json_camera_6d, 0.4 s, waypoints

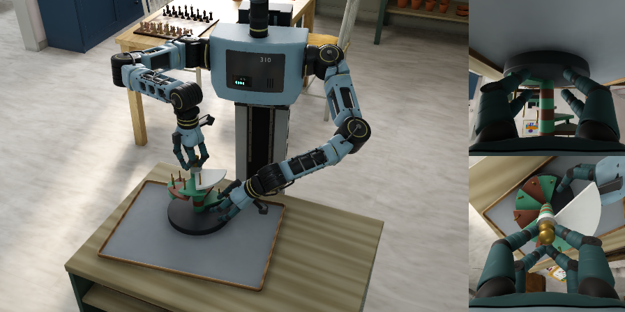R -126 21 1445, 1 81 59, 69 42 -59, 18, tips 18 -17 129, 19 17 131, -19 3 131, -19 -7 130. L -41 157 1531, -67 44 60, -32 56 -76, 48, tips 18 32 131, 19 -32 131, -19 -32 131, -19 32 131. Base. Camera 1889, -1 -81 -59
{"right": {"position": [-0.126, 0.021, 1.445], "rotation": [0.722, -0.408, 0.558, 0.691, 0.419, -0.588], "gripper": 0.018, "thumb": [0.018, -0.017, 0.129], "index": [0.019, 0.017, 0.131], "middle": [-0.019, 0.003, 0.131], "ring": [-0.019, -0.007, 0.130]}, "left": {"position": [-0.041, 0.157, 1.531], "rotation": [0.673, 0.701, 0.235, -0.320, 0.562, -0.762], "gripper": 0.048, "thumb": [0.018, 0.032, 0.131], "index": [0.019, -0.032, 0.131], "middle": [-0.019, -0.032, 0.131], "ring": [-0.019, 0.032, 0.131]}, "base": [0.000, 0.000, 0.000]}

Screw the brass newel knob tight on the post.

{"right": {"position": [-0.127, 0.021, 1.445], "rotation": [0.725, -0.408, 0.554, 0.688, 0.423, -0.589], "gripper": 0.040, "thumb": [0.018, -0.033, 0.131], "index": [0.019, 0.030, 0.131], "middle": [-0.019, 0.027, 0.131], "ring": [-0.019, -0.026, 0.131]}, "left": {"position": [-0.041, 0.163, 1.535], "rotation": [0.672, 0.705, 0.227, -0.322, 0.555, -0.767], "gripper": 0.046, "thumb": [0.018, 0.032, 0.132], "index": [0.019, -0.030, 0.131], "middle": [-0.019, -0.032, 0.131], "ring": [-0.019, 0.032, 0.131]}, "base": [0.000, 0.000, 0.000]}
